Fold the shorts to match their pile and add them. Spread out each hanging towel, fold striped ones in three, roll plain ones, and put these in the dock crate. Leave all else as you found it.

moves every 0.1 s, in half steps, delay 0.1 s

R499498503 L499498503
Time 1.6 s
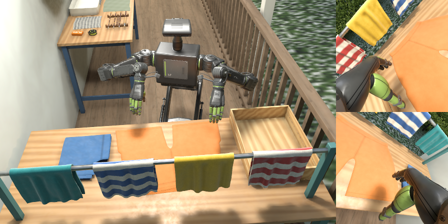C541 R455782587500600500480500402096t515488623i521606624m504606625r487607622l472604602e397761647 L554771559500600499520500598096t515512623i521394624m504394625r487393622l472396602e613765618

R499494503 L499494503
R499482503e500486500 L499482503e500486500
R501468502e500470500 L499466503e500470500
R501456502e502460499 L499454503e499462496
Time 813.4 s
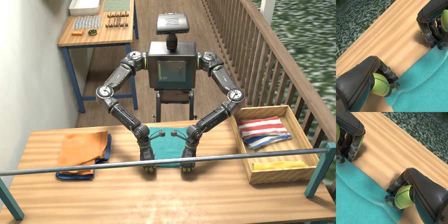C541 R474822509511597521515520403004t515529624i518547624m504549624r488547622l472549610e409747571 L512821507491597522525481595002t518470625i523452625m505453625r488453621l472451610e584752563

Lt500474491i497511495m500507497
R496504499m500494498 L502506499498500501500
R496500493496500501500i502488495 L500500492496500499500
R498496486490500501500 L499496484491500499500
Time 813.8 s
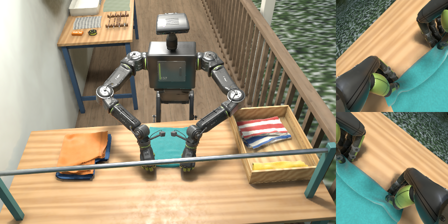C541 R474822509511597521515520403003t515530624i517548624m504548625r488547622l472549610e409747571 L512821507491597521525481595002t518470625i523452625m503453625r488453621l472451610e584752563

R497490478486500502500t502524492 L499490475485500500500t500474491
R496486474484500501500m501494498 L498486473484500501500
R496484474482500502500 L501486475482498502500
R497486478480502502500t502524492m501494497 L499486477480498502500t500474491i496512495
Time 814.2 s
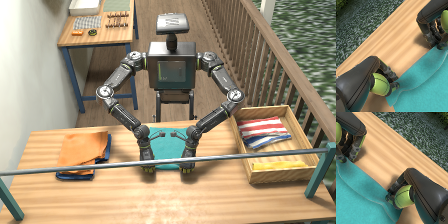C541 R473820502510599510515508401001t515532624i517548625m504547625r488547622l472549610e409747571 L512819500491599510525492597001t518469625i523452625m503454625r488453621l472451610e583752563

R498486480479502500500 L500486479479500500500
R499488484481500500500 L499486484481500500500t500475491i498514494
R498488488482500502500 L501488489482498502500
R498488492482502502500i502486494m500493496 L502490493482498502500
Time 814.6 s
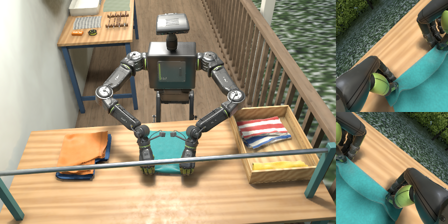C541 R473818498509599495514494401001t515532625i517549625m504548626r488547622l472549610e408748572 L511817496490599496524507597000t516467625i517450625m503454625r488453621l472451610e585753563

R499488496481502500500e493506504 L503490495482498502500
R499490498481502500500 L501490496482498502500
R500490500481500500500t500523491i496487494 L500490500480500502500e508508504
R499490503482500502500i494488495 L501490502479500500500
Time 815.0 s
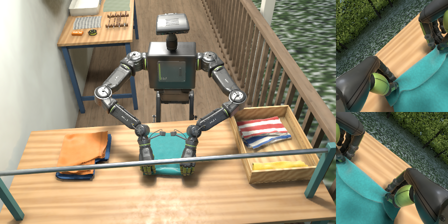C541 R473816496509598483513482403000t518534625i525548625m503545624r488547622l472549610e405750574 L511815494489598483523519596000t516467625i517450625m503453625r488453621l472451610e587755565

R500490506482502502500m501496498 L500488506481500500500
R500492508482502502500i500485494 L501490510482498502500
R500492513482502502500 L502492512482498502500
R498494515482500502500 L502494514482498502500
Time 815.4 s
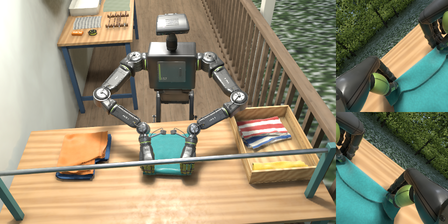C541 R473814497508594468512467406000t515535624i517549625m503545624r488547622l472549610e403754576 L511813495488594468522534591000t516467625i517450625m503453625r488453621l472451610e590758567

R499496517481500500500 L503496516482500502500
R500498519481502500500 L502498520481500500500
R501498523482502502500e492522513 L503498522481498500500
R500498527480500502500e492520513 L502500527482498502500
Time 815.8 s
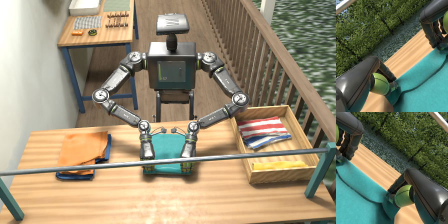C541 R473813500508590456512456411000t516535624i517549625m503545624r488547622l472549610e401759579 L511812498488589456521545586000t516467625i517450625m503453625r488453621l472451610e592764570

R499500530480500502500e492524515 L503500529482500502500
R499504532482502502500e494526514 L502504533481500500500
R501508535482502502500 L502508535481498500500
R501512537484500501500 L501512537484498501500
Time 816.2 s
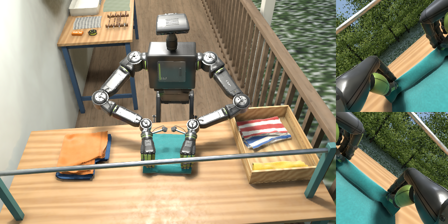C541 R473813506506582444512443419000t516535624i517550625m503545624r488547622l472549610e399765583 L512813504487582444520557579000t516467625i517450625m503453625r488453621l472451610e594770574

R502516539487500500500 L502514539486500502500
R501516535489500499500 L503516537490500501500e504518513
R502516527494500500500 L503516529494500500500
R501510516496500501500 L501510516
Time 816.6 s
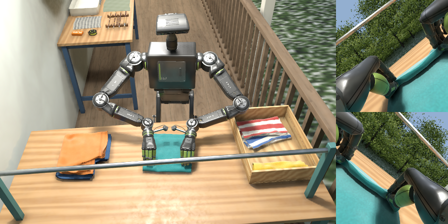C541 R474816513507577436511436424000t516535624i517550625m503545624r488547622l472549610e398771586 L512816511486576437519565574000t516467625i517450625m503453626r488453621l472451610e595774577

R500504508
R499500504
L501498502
hold
R499500504504500501500t501519493i502487495m501498499r500501500l500501500 L502500506502500499500t502478492i503513495m501504497r500498500l500499500
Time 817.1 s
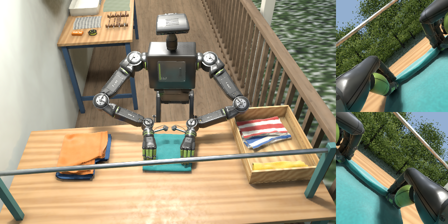C541 R474818514506576435512435425000t516535624i517550625m503545624r488547622l472549610e398771587 L512817512486576436520565573000t516467625i517450625m503453626r488453621l472451610e596775578

R497502511513500500500t500508497i503497499m500506501r499509501l499505500 L505502509510500499500t501490496i503504498m501494499r499491501l499494500
R498502513518500498500t499495500i503515502m500518502r499515500l498517501 L505502511518500498500t499503499i502487501m500486500r500484501l499482501
R498502513520500498500t499489500i502519501m500524502r500517500l499519500e494478494 L504500511521500500500t497509500i499481501m501483500r500482500l500479500
R499498509520500498500t499488500i501519499m501519500l501514500 L503498510521500500500t498511500i500480499m501485499l501485499
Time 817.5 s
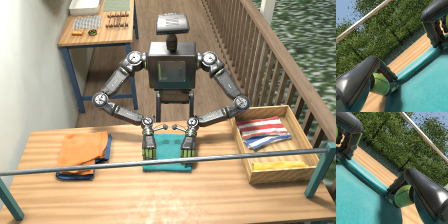C541 R474819517507582443511443419007t516534624i520556627m503556625r487558622l471559610e397768586 L513818514487582444520558579008t516467624i521445627m504443625r487442622l471440610e597773577

R500494506521498500500t499492500i501513498r501509499l501507499 L500494506520502498500t499508501m500489500r500491499
R501492504521498500500t500497500i500504499r500506499l501505499 L499494504520502498500t500503500i500496499r500495500l501497500
R502492506521500500500 L499492504521500500500m500498501l500498500
R500494506521500500500r500502500 L502492506521500500500i500501500
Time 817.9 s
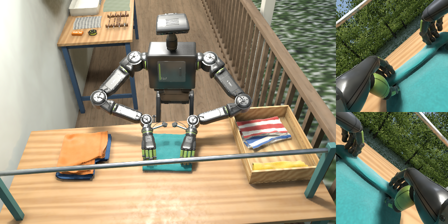C541 R473819518507591459512458410032t515523624i521571625m504570625r487570621l472572609e396764584 L513818516488590459521543588032t515477624i521430625m504430625r487430622l472428609e597768575

R500492506520498498500 L502492506520502498500
R499492504520498498500 L502492506520502498500e498470486
R499492504521498500500 L501492504521500500500
R501490504521500500500 L499490504521500500500
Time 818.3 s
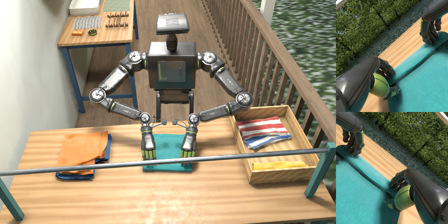C541 R473818520509595471512471405032t515523624i521570625m504570625r488570621l472572609e395758583 L514817517489595471522530593032t515477624i521430625m504430626r487430622l472428609e598762573

R503486501521500500500 L497486505520502498500
R503482497521498500500e506466486 L498480501520502498500
R502476493520498498500e506462486 L499476496520502498500
R500474487520500498500e510462484 L498474488520500498500
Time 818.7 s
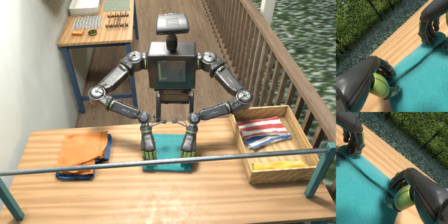C541 R474815520509599487513486402032t515523624i521570625m504570625r488570621l472572609e397752580 L513814517489599487523515596032t515477624i521430625m504430626r487430622l472428609e597757570

R498476480519500500500 L498476482521500500500
R497480471519498500500 L497480471521502500500
R499486463521498500500 L499486463520502498500
R499490456518500498500 L499490456518500498500
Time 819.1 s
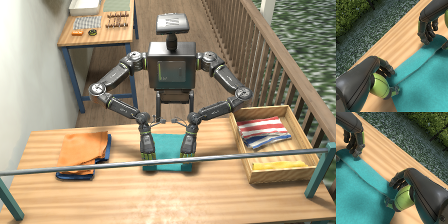C541 R473811515510600502514501401032t515523624i521570625m504570625r488570621l472572609e400746576 L513810513491600503524499597032t515477624i521430625m504430626r487430622l472428609e592751567

R498492454515500500500 L498494453515500500500
R497494463510500499500 L499496463511500501500
R498496482 L499496484e485494492
R499496498500500500500 Le492492494
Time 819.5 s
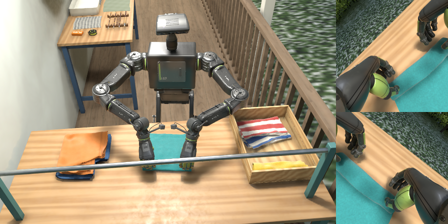C541 R473810506510599513514511402032t515523624i521570625m504570625r488570621l472572609e405745573 L513810504491599514524489596032t515477624i521430625m504430626r487430622l472428609e587750564

hold
hold
hold
R500500500
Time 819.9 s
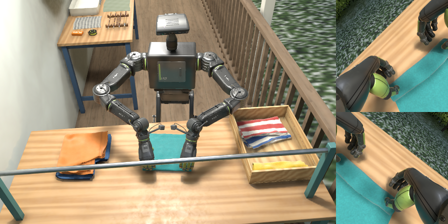C541 R473810506510599513514511402032t515523624i521570625m504570625r488570621l472572609e405745573 L512809504491599513524489596032t515477624i521430625m504430626r487430622l472428609e587749564

R502506499 L500504500
R503512501502500499500 L500512500502500499500
R502520499 L497520499
R503526497502500499500 L497524497502502499500
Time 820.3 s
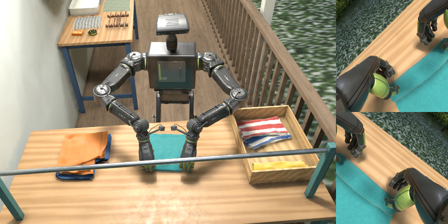C541 R473812506510599513514512402032t515523624i521570625m504570625r488570621l472572609e406747573 L512811504491599514524489596032t515477624i521430625m504430626r487430622l472428609e586750563

R503528497502498499500 L497526497504502499500
R501526497502498499500 L497526497504500501500
R502526499503500501500 L497526499
R503528501503500501500 L499526503
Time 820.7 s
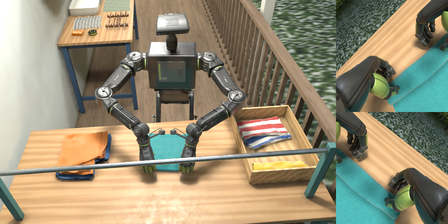C541 R474819505510598515515514402032t515523624i521570625m504570625r488570621l472572609e409750572 L512818503491598517525486596032t515477624i521430625m504430626r487430622l472428609e584754563

R501528504 L501526504500500500500
R499528504 L499526504t500499500
R499526504 L499524503
Rt500501501
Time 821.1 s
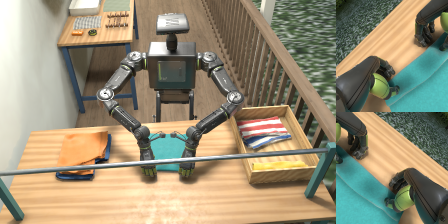C541 R474822505510598516515514402032t515523624i521570625m504570624r488570621l472572609e410752572 L511821503491598516525486596032t515477624i521430625m504431625r487430622l472428609e582756563

R499520503t500502501m500500501 L501518502
R499516503 L503516501m499498500
R499514503m500501501 L503512501
R497512505 L503510503t501497500m499497501
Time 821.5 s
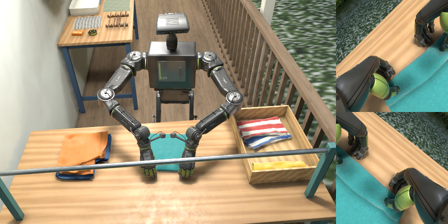C541 R474822504510598516515515402032t515522625i521570625m504569625r488570621l472572609e410752571 L511821503491598517525486596032t515478624i521430625m504432625r487430622l472428609e582756563

R497510505t500503500m500502501
L503508501m500498501
R499508503t500503500 Lt501496500
Rm500502501 L503506501
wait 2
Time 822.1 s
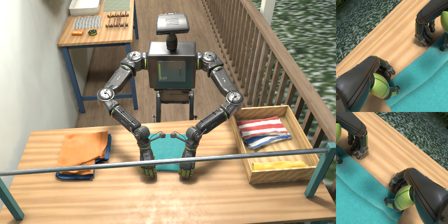C541 R474822504510598517515515402032t515523625i521570625m504570626r488570621l472572609e410752572 L512821502491598517525485596033t516478625i521430625m504430625r487430622l472428609e582756563

R497508505504500499500i500496500m500496500r500496500l501495500 L501508504502500499500t500497500i500504500m500504501r500505500l500505500
R497508505508502498500t500502500m500495500 L499508504504500499500t499499500m500505500
R497510505508500500500i500496500m500494499r500496500l500495500 L500508506506500498500i500504500r500505500l500505500
R498508507508500500500i500496500m500495500r500496500l500495500 L502508508506500500500i500504500m500505500r500505500l500505500
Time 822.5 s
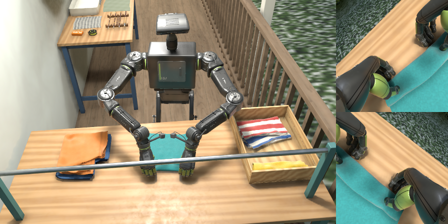C541 R474822505511597521515519403027t516524625i521566625m504565625r488566621l473568609e411752571 L511821503492598520525483595028t515477624i521434625m504434625r487434622l472432609e582755563

R498508507508500500500i500496500m500495500r500496500l500496500 L504506507506500500500i500504500m500505500r500505500l500505500
R498506507508500500500i500496500r500496500l500495500 L504506507508500500500i500504500m500505500r500505500l501505500
R498506507509500501500t499499500i500496500m500495500r500496500l500496500 L502506506508502500500i500504500m500505500r500505500l501505500
R498506507511500501500i500496500m500495500r500496500l500496500 L502506506508502498500i500504500m500505500r500505500l500505500
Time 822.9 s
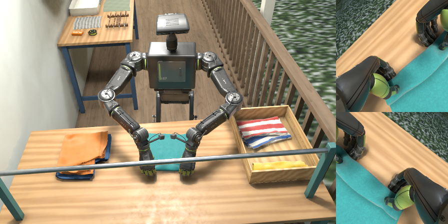C541 R473822505512596527515525404020t516525625i521562625m504560625r488562621l472562609e412752571 L512821503491596526526477594020t515475624i521438625m504441625r487440622l473438609e581755562

R498506507510498499500i500495500r500496500l500496500 L502506506508500498500i500505500m500505500r500505500l500505500
R500506506508498500500i500495500m500495500r500496500l500496500 L501504504508500500500i500505500m500505500r500506500l500505500
Ri500495500m500495500r500496500l500496500 Li500505500m500505500r500506500l500505500
Ri500495500r500496500l500495500 Li500505500m500505500r500506500l500505500
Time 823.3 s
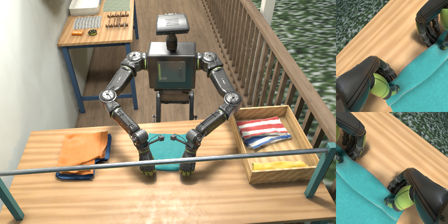C541 R473822505512594532516530406017t515523625i521556625m504554625r488557621l472557609e414753570 L512821503492595531526472593016t515476624i521444626m504446625r487447622l472445609e579756562

Ri500495500m500495500r500496500l500495500 Li500506500m500505500r500506500l500505500
R497504505i500494500m500495500r500495500l500495500 Li500506500m500506500l500505500
R497504505i500494499m500494500r500495500l500495500 Li500507499
Rt500507499i500496499m500499499r500494500 Lt500490498m501503498
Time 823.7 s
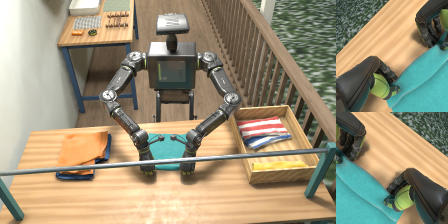C541 R474822506512594532516530406015t516521625i521551626m504550626r487551622l472551609e414753570 L512821503492595531526472593013t516478625i521449626m503451627r487453622l472451609e579756562

Rt500517497i500495498m500497498 Lt500480496i499508497m501505497
Rt501525494i499491496m501495497l501499500 Lt501472493i499511495m501507496
Rt501529492i499488495m501493497 L503502503t501473493i499511495
Li499511496m501507497
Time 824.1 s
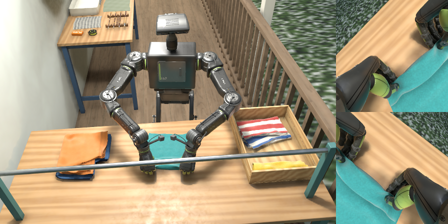C541 R473822506512594532516530406003t517531624i521549625m504549625r487547622l472549609e414753570 L512821504492595531526472593003t517470624i522452625m504451626r487453622l472451609e579756562

Rm500493497 Lt500478492m501508496
Rt500521493i497488495 Lt500477492
Rt500522493m501492497 Li496512495
Ri496487494 Lt500476492
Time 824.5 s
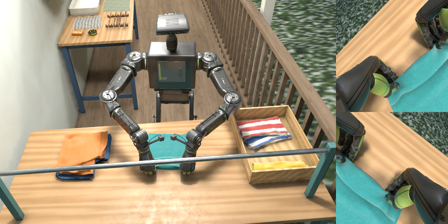C541 R473822506512594532516530406001t517531624i523548625m504548625r487547622l473549609e414753570 L512821504492595531526472593002t518470624i524453625m504452626r487453622l472451609e579756562

R499504503t500523492 L501502502
R500500500496500501500 L499500498496500499500i496511495
R501496496490502501500t500523492 L500494492491498499500
R501490489484502501500 L500488485487498500500
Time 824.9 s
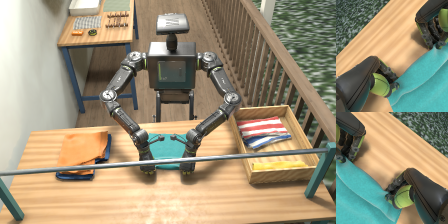C541 R474822505511595529515528405001t517532624i523548625m505548626r487547622l473549609e413752570 L512821503492596528525475593001t518469624i525454624m504453625r487453622l472451609e579755562

R499486484480502502500 L498486480484498501500
R499484484478502503500 L498486482479500500500
R500484485477500501500 L500486485479500500500
R500486485479500500500e492492502 L500486485480498502500
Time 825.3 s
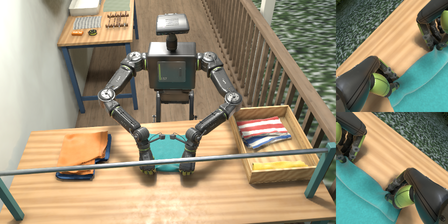C541 R473819500510598514514513402001t517533624i524549625m505548626r487547622l473549609e411751571 L511818498492599515525488596000t518469624i525453624m504453625r487453622l472451609e581755562

R498488486479502500500 L500486485480498502500
R498486488479502500500 L501488489479500500500
R500488494479502500500 L500488494477500501500e512498505
R501488496479500500500 L499488496478498503500
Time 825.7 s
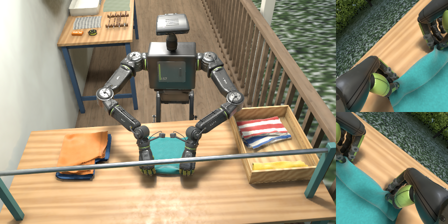C541 R473817497510599499513497401001t517533624i524549625m505548626r487547622l473549609e409750572 L511816494491600499524503597000t518468624i525453625m504453625r487453622l472451609e583755563

R499488498479500500500 L499486496480498502500
R499488498480502502500 L502490499480500502500
R500488500480502502500 L500488500479500500500
R501490502479502500500 L501490502479498500500
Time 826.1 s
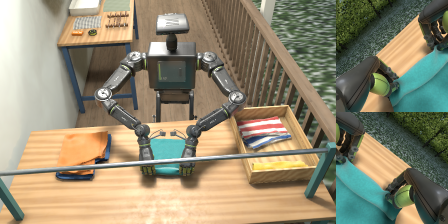C541 R473815495509598483512482402000t517533624i524550626m505548626r487547622l473549609e406753574 L511814493489598483523519595000t518468624i525453625m504453625r487453622l472451609e586756565

R500492506479500500500 L500490506480498502500i494511495
R499490511479500500500 L501490510480500502500
R500490515480502502500 L500492515479500500500
R501492516480502502500 L501492516479498500500i500513494
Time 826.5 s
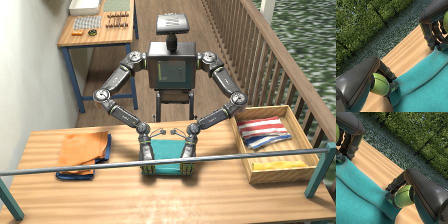C541 R473813496508594468512467406000t517534624i524550626m505548626r487547622l473549609e403757577 L511812494489594468522533592000t515467624i518451625m504454625r487453622l472451609e589761568

R502496518479500500500 L502494518480498502500
R500496521479500500500 L500496521480500502500
R501496525477502501500e490522516 L501498525479500500500e511522515
R501498529479502500500 L503498529479498500500e511522515
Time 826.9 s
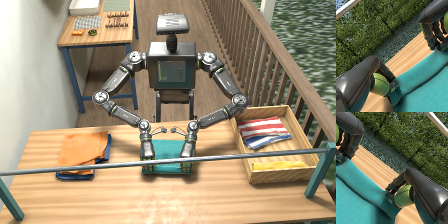C541 R473812500508588453511453413000t517534624i524550626m505548626r487547622l473549609e400762580 L511811497488588454521547585000t515466624i517450625m504453625r487453622l472451609e592766571

R502502533480500502500 L502500533480498502500e510526518
R502506539480500502500 L502506539480500502500
R503510543479502500500 L502510541479500500500
R501516544484502501500 L502518546484498501500
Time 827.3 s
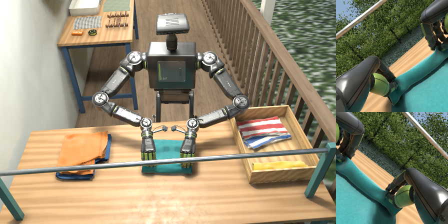C541 R474813507507580440511440421000t517534624i524550626m505548626r487547622l473549609e398769585 L512812505487580441520560577000t515466624i517450625m504453625r487453622l472451609e595772576

R502518539488500502500 L500518542488498502500
R501516531492500500500 L501516531492500500500
R503512522496500499500 L502510520
L501504510
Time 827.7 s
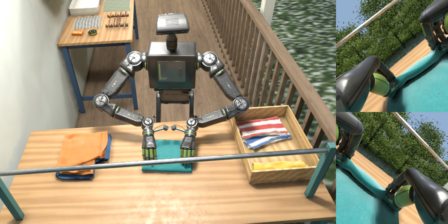C541 R474816514506576435511435425000t517534624i524550626m505548626r487547622l473549609e398774589 L512815511487576436519565573000t515466624i517450625m504453625r487453622l472451609e596777580

hold
hold
hold
R500502506508498500500t500519493i496487494m499494496r500501500l499501500 L500500508508500500500t502481493i502514494m501505497r500499500l500499500e502488493
R499506511516498499500t499509497i497497498m499503498r499509501l498508501 L502504512516502499500t501491497i503504498m500495499r500492500l499493501
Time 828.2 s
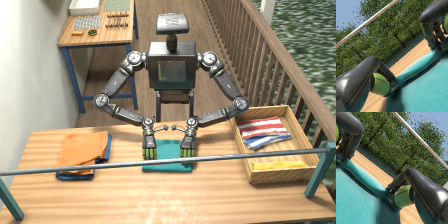C541 R474816514507576436511436424000t517534624i524550626m505548626r487547622l473549609e398774589 L512815512487576437519565574000t515466624i517450625m504453625r487453622l472451609e596777579

R499504511521498500500t498495500i497513500m499516499r499517501l498520501e495478491 L502502512521502500500t500505500i504488501m500483500r499482501l499482501
R499500509521498500500t498488501i498519500m500520500r500525502l500522500e495474489 L501500510521502500500t500512501i503480501m500479500r500481500l499478500
R500496506521498500500t499485501i498515499m501516500r501517500 L500496508521502500500t499514501i502480499m501483500l501485500
R499494504521500500500t500490501i499512500m500511500r501509499l502508499 L501494504520502498500t500509501i501487499m501490500r501491499l501493499
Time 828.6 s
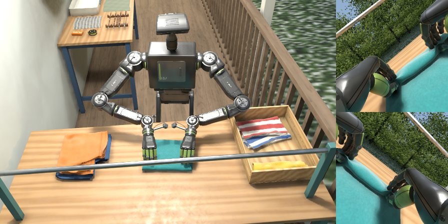C541 R474818516508585448512448416021t515528624i522564626m504565625r487567623l471569610e396769587 L512817514487585449520553583022t515472624i520436626m504435625r487436622l471432610e597773578

R499492504521500500500t500497500i500505500m500505500 L501492504520502498500t500503500i501496499r500494500l501496499
R499492504521498500500m500502500 L501492504521500500500r500496500l501497499
R499492504520498498500 L502492506521500500500
R500492506520500498500 L502492506520502498500
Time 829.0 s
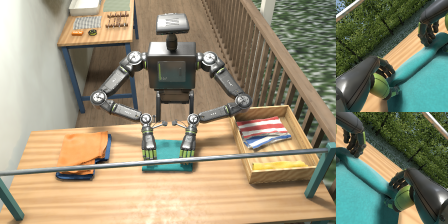C541 R474817518508592462513462409034t515522624i521571626m504572625r488572622l472573609e396764585 L513816516487592463522539590034t515478624i521428625m504429625r487428622l472427609e598768576

R499492504521500500500 L501492504520502498500
R501492504521498500500 L501492504520500498500
R500488506521498500500 L500488506520500498500
R500482506521498500500e500466487 L500484506521502500500e498468486
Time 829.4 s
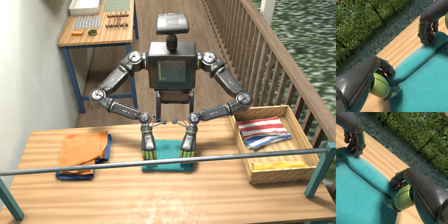C541 R474816519509597478513477404034t515522624i521571626m504572625r488572622l473574609e396759583 L513815517489597478523524594034t515478624i521429625m504429625r487428622l473426609e597763573

R498478501521500500500e502466487 L500480500521502500500
R500474494521500500500e506466486 L501476491520500498500
R499476484520498498500e510468484 L501476483520500498500
R498480473518498498500 L499480475520502498500
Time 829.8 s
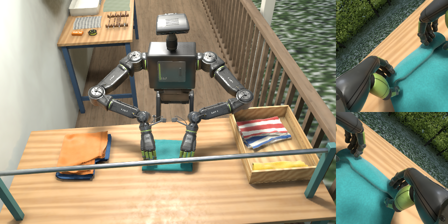C541 R474812519510599493514492401034t515522624i521571626m504572625r488572622l473574609e397752580 L513811516490599494524509597034t515478624i521429625m504429625r487428622l473426609e596756570

R498486465519500500500 L498486465521502500500
R500488458519500500500 L497488457519500500500
R498492453516500499500 L498492453516500499500
R496494455512498498500 L499494456512502498500
